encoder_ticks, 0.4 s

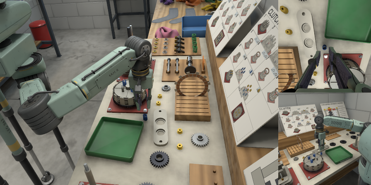R joints 58 104 -75 106 108 -100 -39, 685 -21 85, 0 0 -100, -100 -1 0, 25. Torso joints 595. Base. Camera 832 -716 691, -18 77 -61, 98 16 -9
2708,3230,1192,3256,3275,913,1603,25,595,0,0,2048

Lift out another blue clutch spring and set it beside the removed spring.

2644,3289,1239,3278,3351,901,1714,25,593,0,0,2048
